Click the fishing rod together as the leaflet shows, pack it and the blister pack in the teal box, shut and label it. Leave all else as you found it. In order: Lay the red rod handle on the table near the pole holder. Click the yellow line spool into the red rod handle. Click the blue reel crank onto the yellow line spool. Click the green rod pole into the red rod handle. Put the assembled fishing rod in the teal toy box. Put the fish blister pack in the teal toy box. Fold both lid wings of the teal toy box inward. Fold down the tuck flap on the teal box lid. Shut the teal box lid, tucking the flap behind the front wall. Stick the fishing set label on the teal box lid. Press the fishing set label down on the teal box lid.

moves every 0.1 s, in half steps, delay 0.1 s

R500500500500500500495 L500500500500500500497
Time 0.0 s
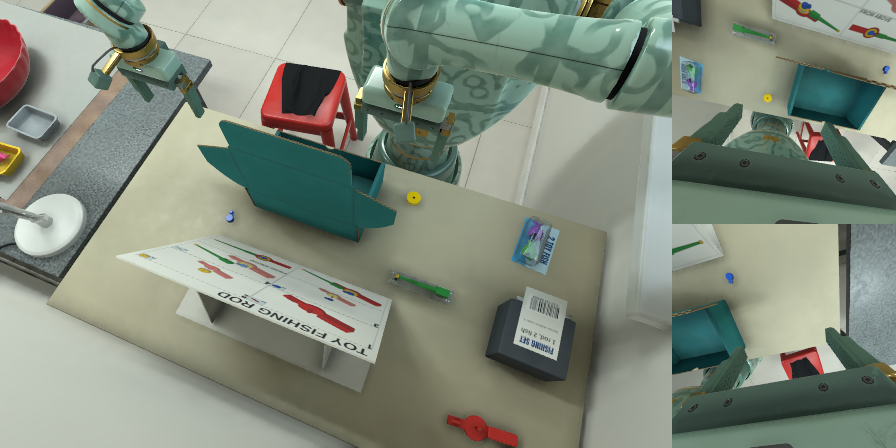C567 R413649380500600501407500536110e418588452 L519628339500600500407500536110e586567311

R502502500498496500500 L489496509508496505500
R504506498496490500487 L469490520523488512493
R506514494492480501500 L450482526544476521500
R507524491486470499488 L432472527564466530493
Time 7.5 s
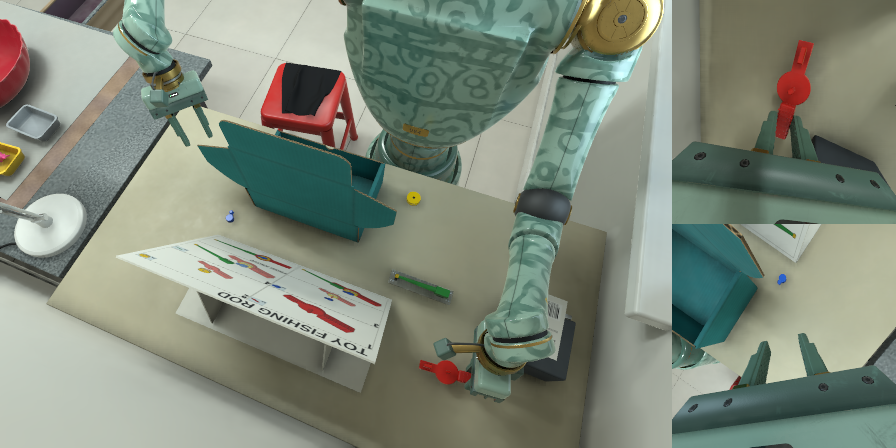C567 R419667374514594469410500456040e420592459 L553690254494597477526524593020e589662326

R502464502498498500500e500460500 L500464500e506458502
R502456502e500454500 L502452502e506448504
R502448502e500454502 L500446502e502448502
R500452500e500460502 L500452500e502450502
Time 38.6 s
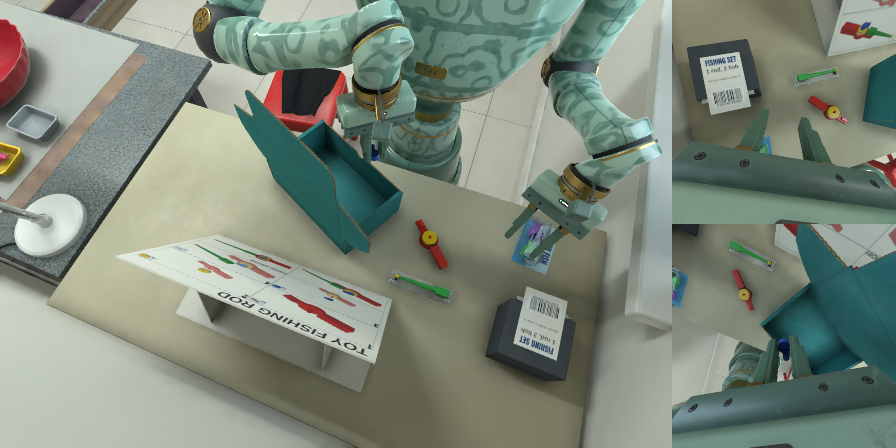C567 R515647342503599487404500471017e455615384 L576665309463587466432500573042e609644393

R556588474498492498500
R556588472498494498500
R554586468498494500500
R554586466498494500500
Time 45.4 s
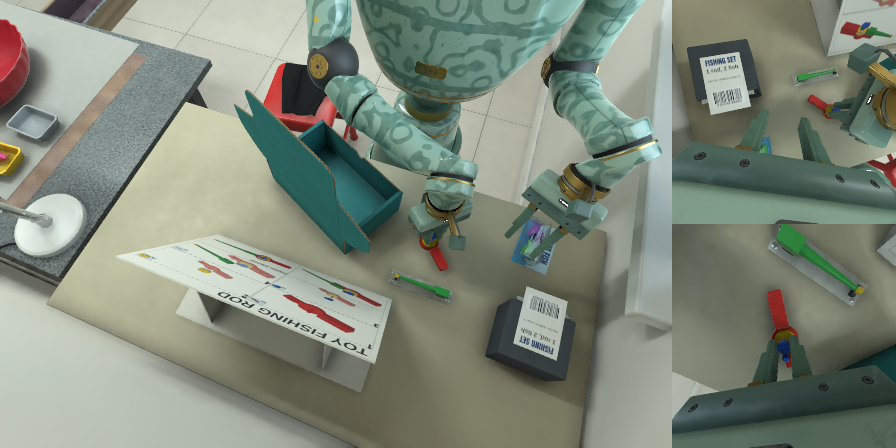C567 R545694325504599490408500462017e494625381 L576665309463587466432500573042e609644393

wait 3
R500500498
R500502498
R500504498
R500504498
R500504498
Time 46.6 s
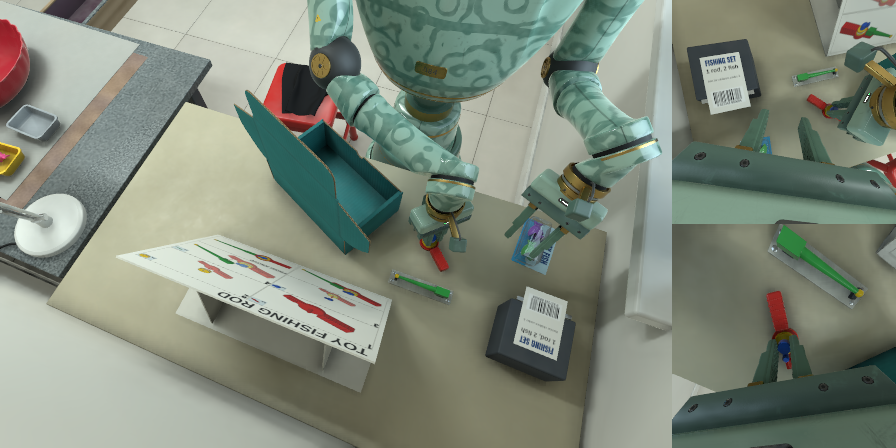C567 R545695324504599490408500462017e494625381 L576665309463587466432500573042e609644393

hold
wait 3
R498498500
R498498502
R498498504
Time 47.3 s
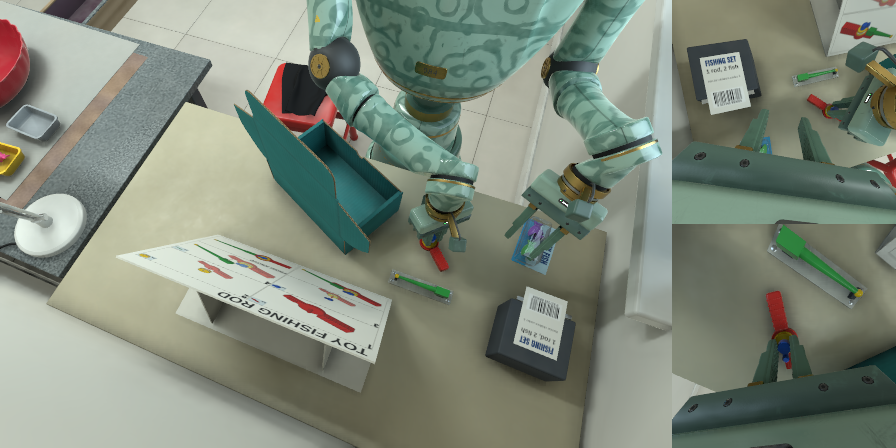C567 R545694324504599490408500462017e494625381 L576665309463587466432500573042e609644393

hold
hold
hold
hold
R500500502
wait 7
R500502500
R500504500
R500506500
R500500500
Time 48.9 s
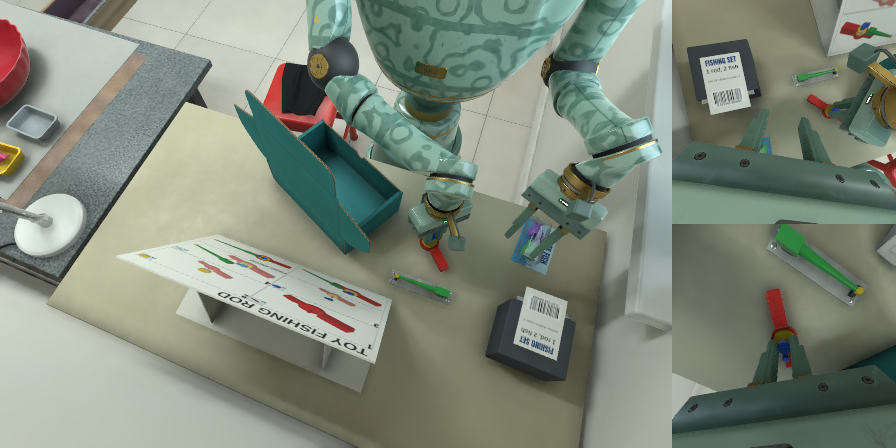C567 R545695325504599490408500462017e494625381 L576664309463587466432500573042e609644393

hold
hold
hold
hold
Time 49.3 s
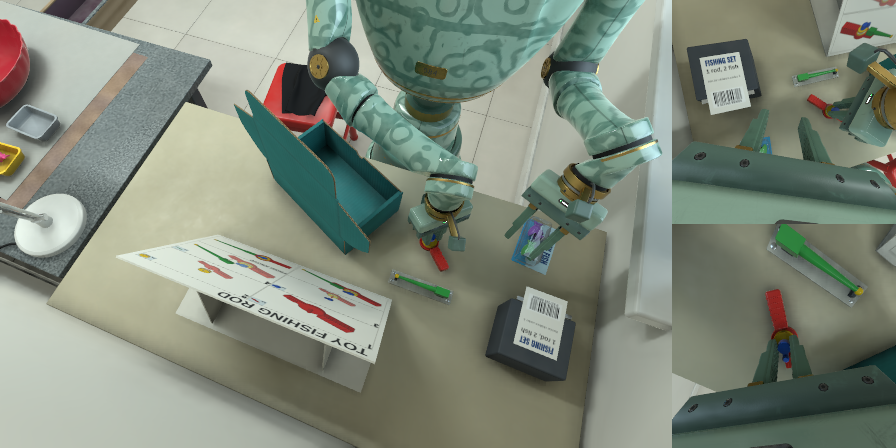C567 R545695325504599490408500462017e494625381 L576665309463587466432500573042e609644393

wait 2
R500502502
R500504502
R500508500
R500508500
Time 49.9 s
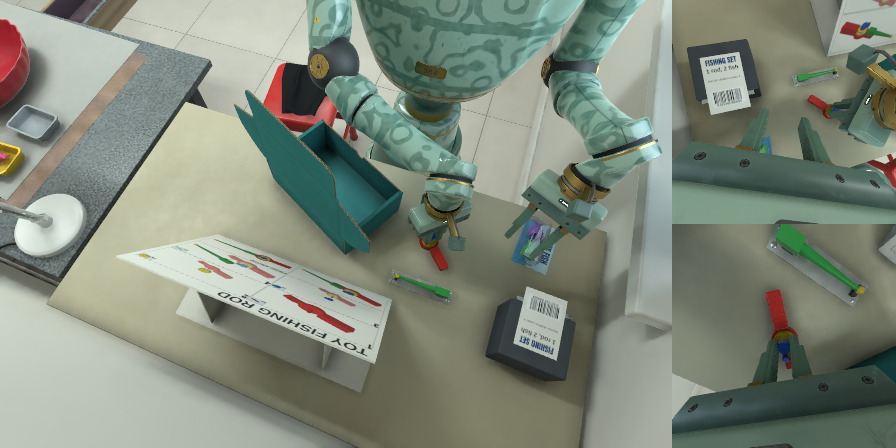C567 R545695325504599491408500462017e494626381 L576665309463587466432500573042e609644393

R500508500
R498512500
R498514500
R498518502
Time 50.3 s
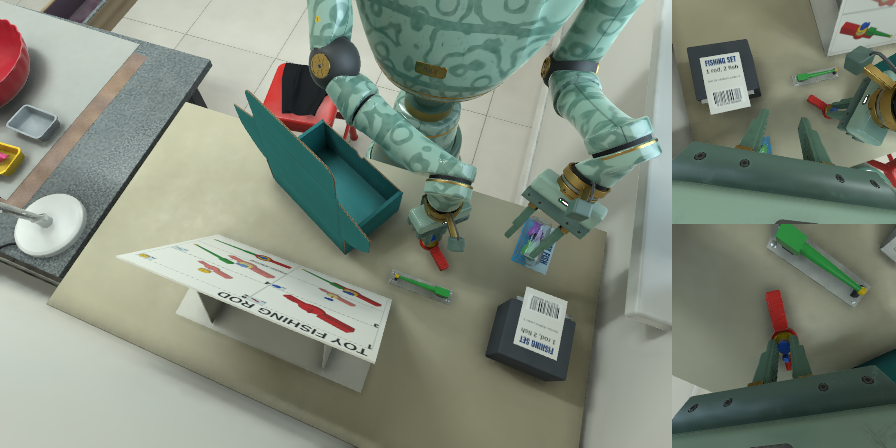C567 R545696325504599490408500462017e494625381 L576664309463587466432500573042e609644393

hold
hold
R498518502
R498522502
R498526502
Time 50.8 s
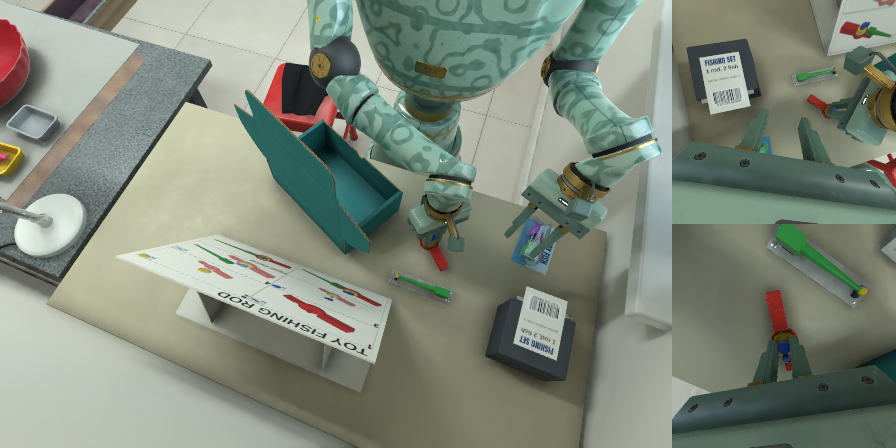C567 R545696325504599490408500462017e495625381 L576664309463587466432500573042e609644393

R498530502
R498532500
R498534500
R500502496
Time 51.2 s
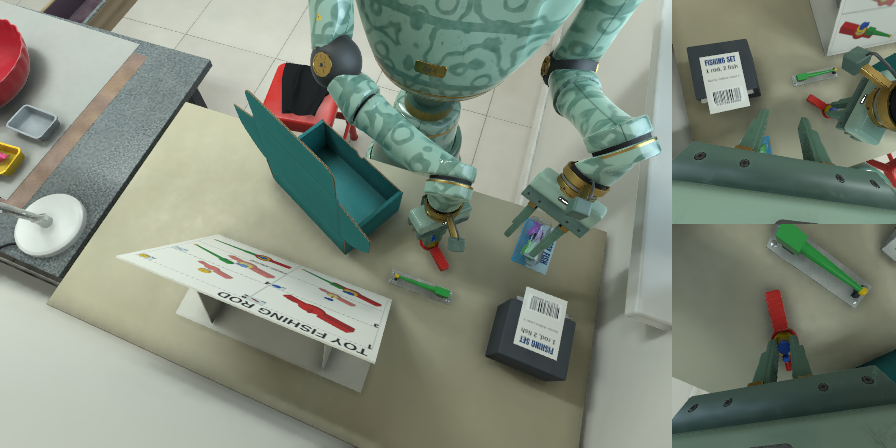C567 R545696325504599490408500462017e495625381 L576664309463587466432500573042e609644393

R500502500
hold
hold
hold
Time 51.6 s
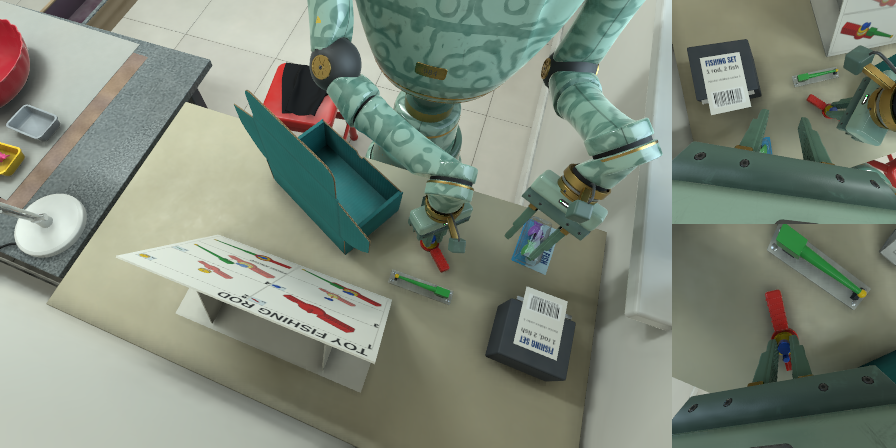C567 R545696324504599490408500462017e495626381 L576665309463587466432500573042e609644393

hold
R500500500500500500500
hold
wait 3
R500500502500500500510
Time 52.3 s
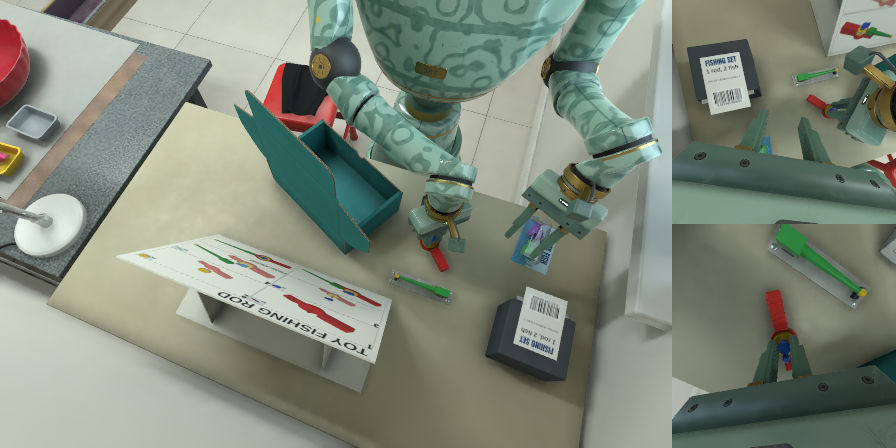C567 R545696324504599490408500462017e495626381 L576665309463587466432500573042e609644393

R498502502502500500509
R498504504
R498502502
hold
hold
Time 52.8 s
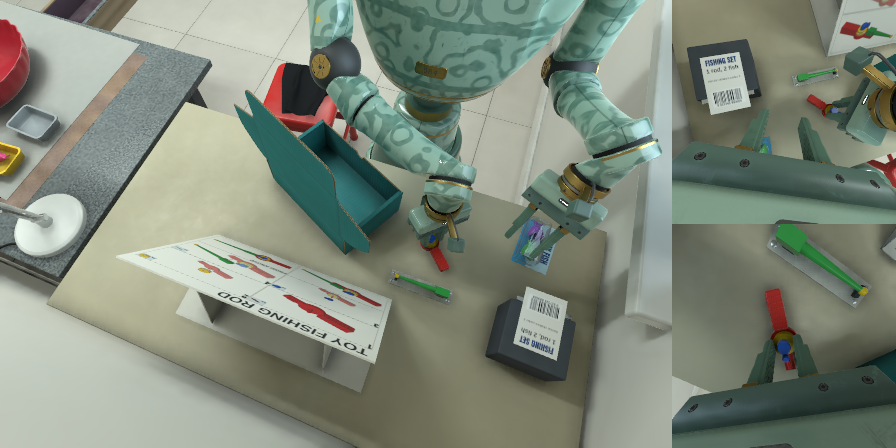C567 R545696325504599491408500462026e494626381 L576665309463587466432500573042e609644393

hold
R498498500
R498496500500500500474
R500498500
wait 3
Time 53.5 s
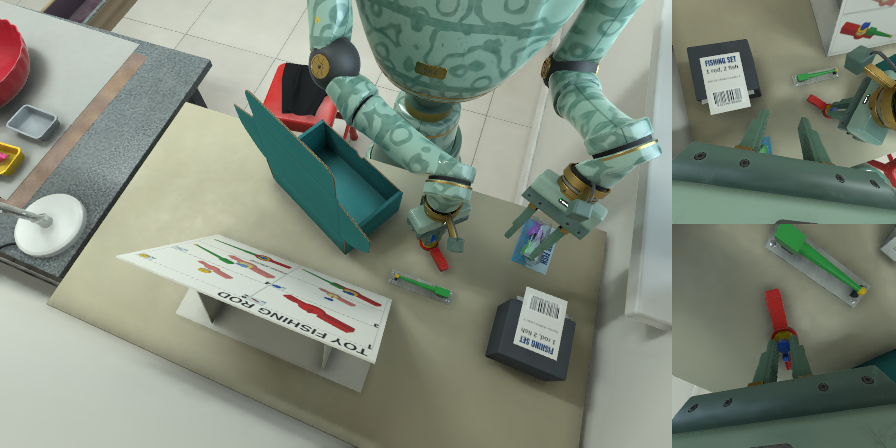C567 R545696325504599491408500462017e494626381 L576665309463587466432500573042e609644393

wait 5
R500498502500500500510
R500498502500500500509
R500500500
hold
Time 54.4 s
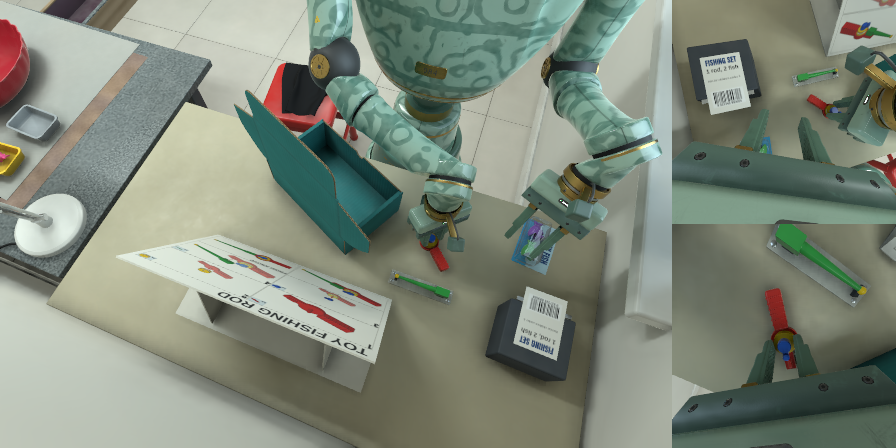C567 R545696325504599491408500462026e494626381 L576665309463587466432500573042e609644393

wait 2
R500498500
R500496500
R500494500
hold
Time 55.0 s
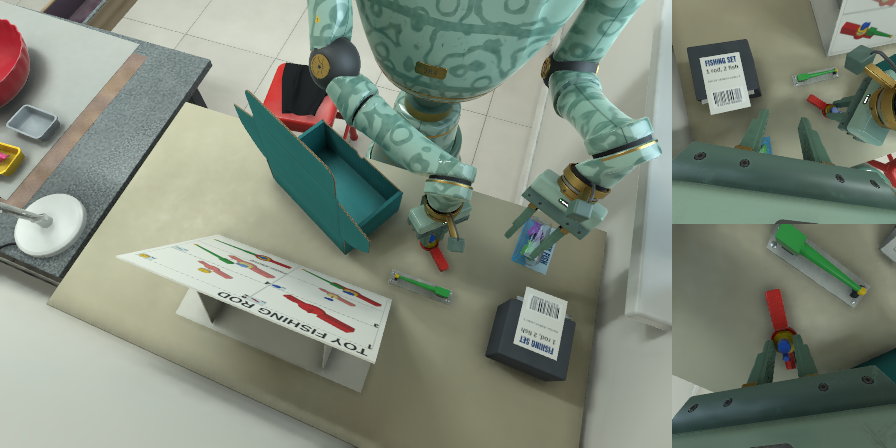C567 R545695325504599491408500462026e494626381 L576665309463587466432500573042e609644393

hold
R500500500500500500474
hold
hold
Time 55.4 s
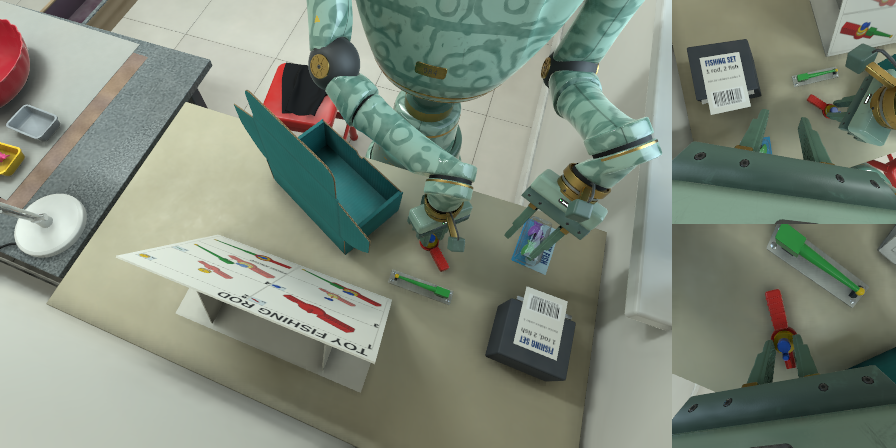C567 R545695325504599491408500462020e494626381 L576665309463587466432500573042e609644393

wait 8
R500504502
R500508502
R498512502
R498516502
R498520502
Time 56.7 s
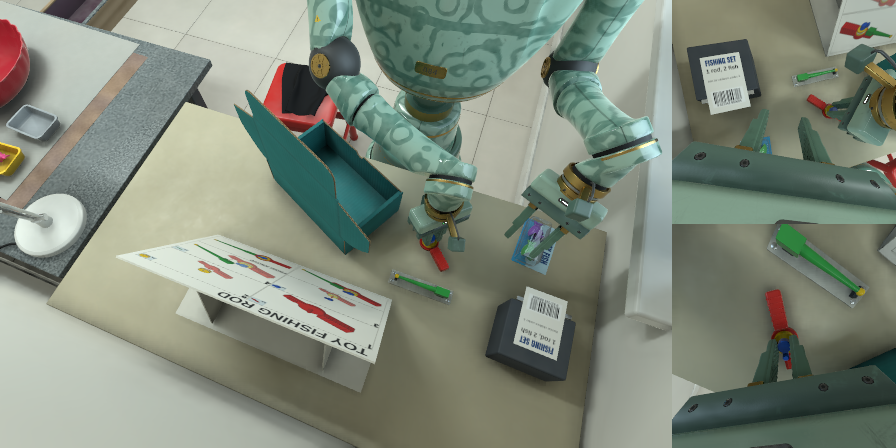C567 R545695325504599490408500462017e494625381 L576664309463587466432500573042e609644393

R498524502
R498528502
R496530502
R500500498
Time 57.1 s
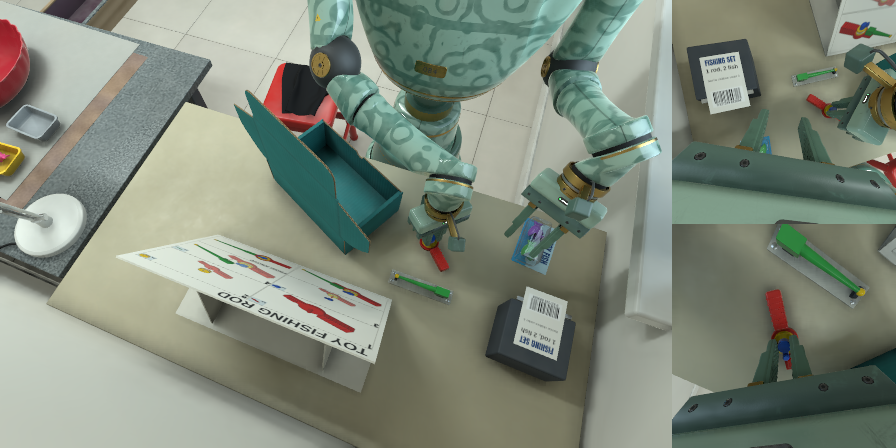C567 R545696325504599490408500461017e495625381 L576664309463587466432500573042e609644393

hold
R502500500
hold
hold
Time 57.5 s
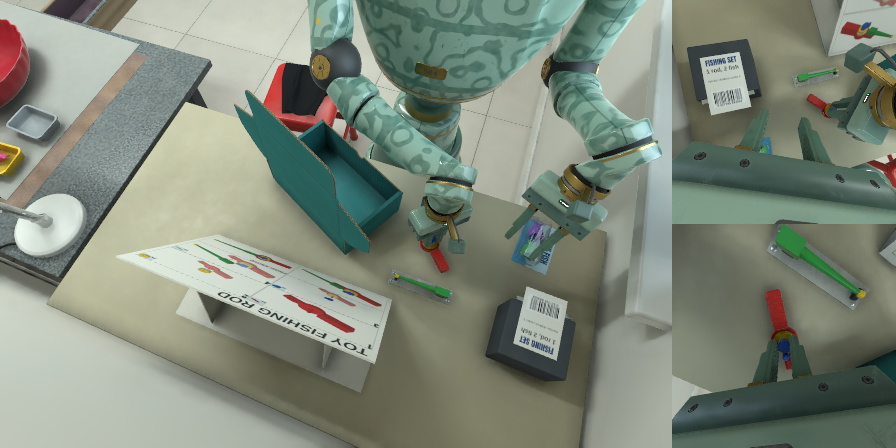C567 R545696324504599491408500462017e495626381 L576665308463587466432500573042e609644393

hold
hold
hold
R498500502500500500512
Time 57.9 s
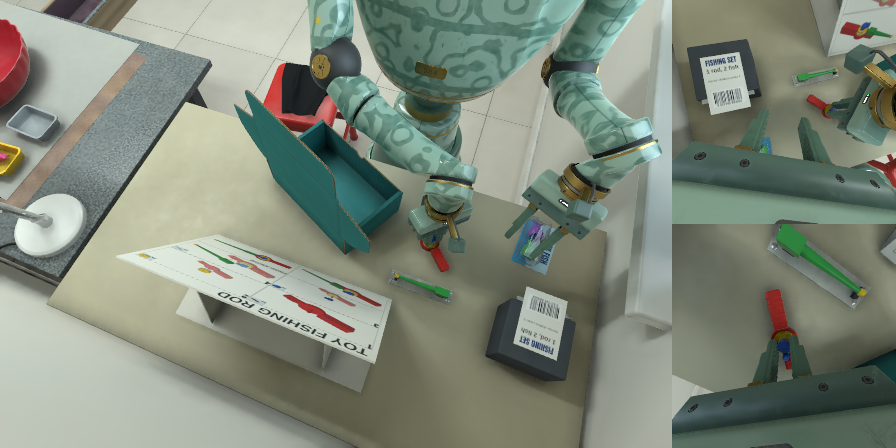C567 R545696324504599491408500462017e495626381 L576665309463587466432500573042e609644393

hold
hold
hold
hold
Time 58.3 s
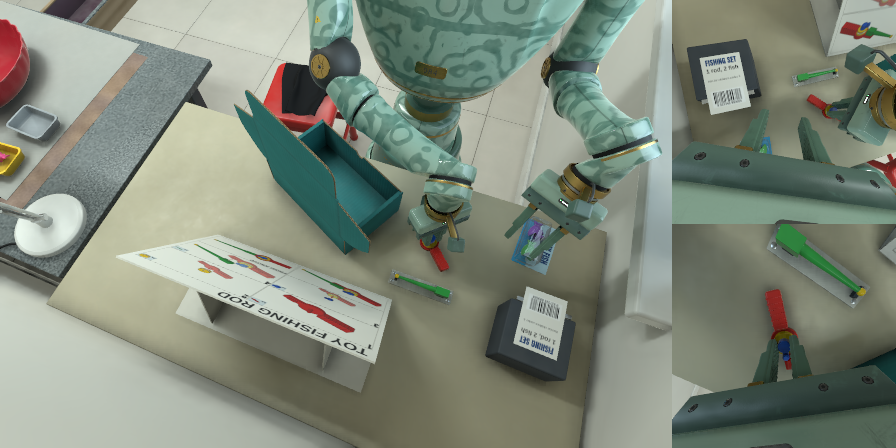C567 R545696324504599491408500462027e494626381 L576665309463587466432500573042e609644393

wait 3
R500496500
R500484500
R496470504
R485452513
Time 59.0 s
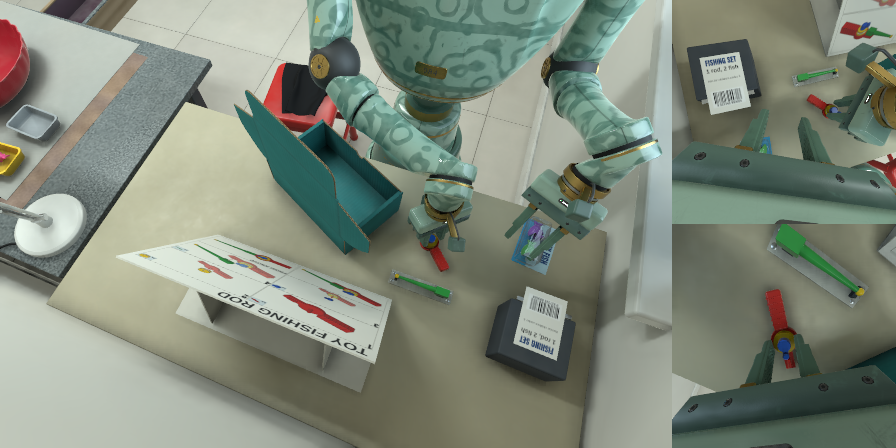C567 R545694324504599491408500462029e494626381 L576665309463587466432500573042e609644393

R470440524500500500505
R448442536
R433446545500500502504
R429444545
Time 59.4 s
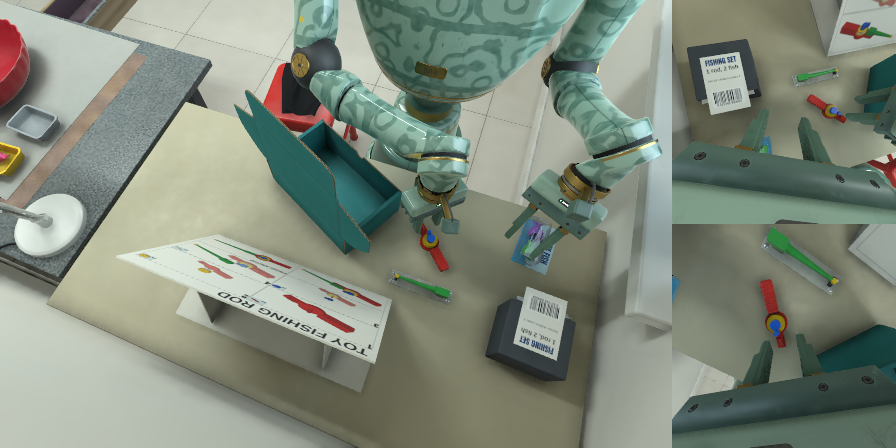C567 R536681331504599490408500462038e479629387 L576665309463587466432500573042e609644393

R431442543502500500505
R433436541e425486517
R436430537502500502505
R446424534
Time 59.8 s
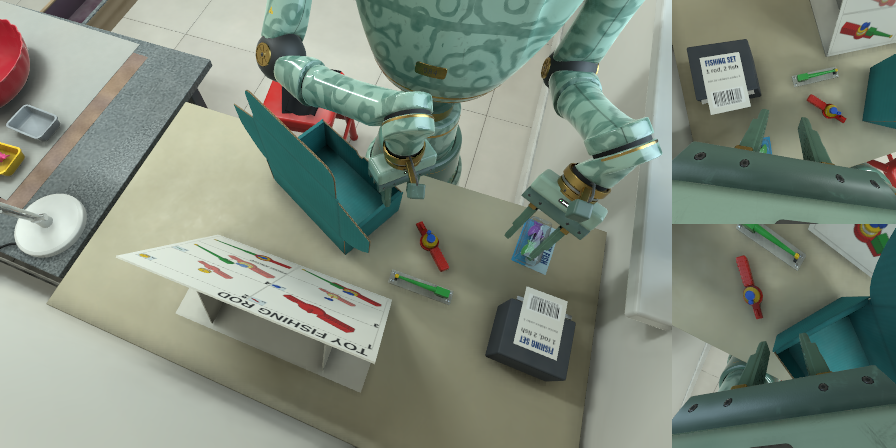C567 R523669339504599490408500462043e467628391 L576665309463587466432500573042e609644393

R454416529
R461410519502500500500
R468410504
R475416488e467430460
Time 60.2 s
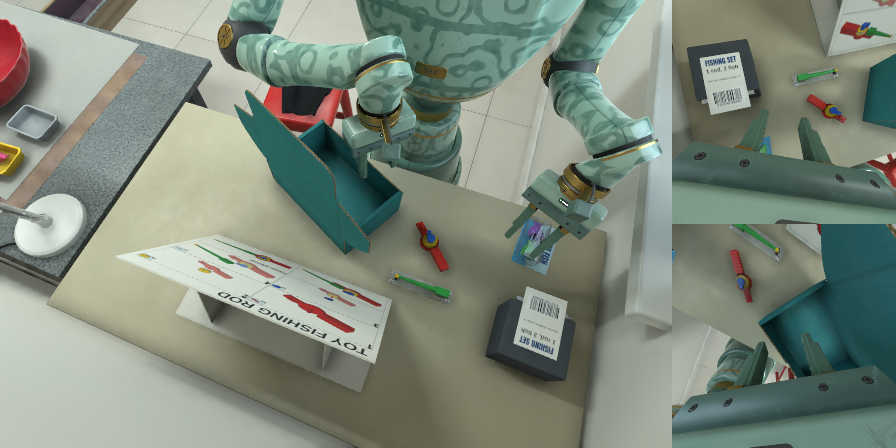C567 R512649345504599490408500462048e451614387 L576665309463587466432500573042e609644393

R482428475502500500503e481440463
R490452477e492458472
R493470484e495474482
Re499490492
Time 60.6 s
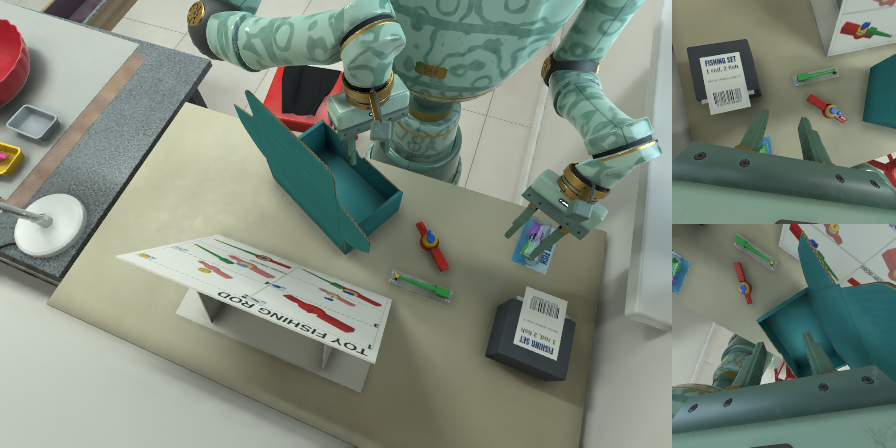C567 R508636340504599490408500462051e448605381 L576665309463587466432500573042e609644393

hold
hold
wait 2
B500500498
B497500490
